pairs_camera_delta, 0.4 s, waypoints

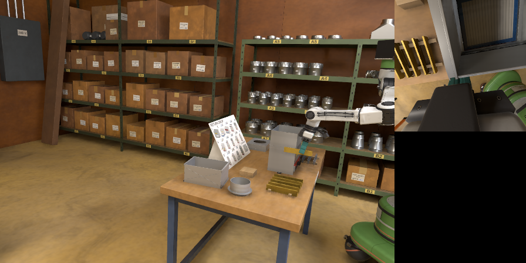R 595 111 1624, -22 92 32, 47 -19 86, 6. Base. Camera 604, 4 -97 -22

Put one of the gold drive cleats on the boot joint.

position x=+0 y=-1 z=+0 rotation rx=-0.1 ry=+0.0 rz=-0.1 grip=+15 | base forward=+0 left=+0 turn_left=+0.0
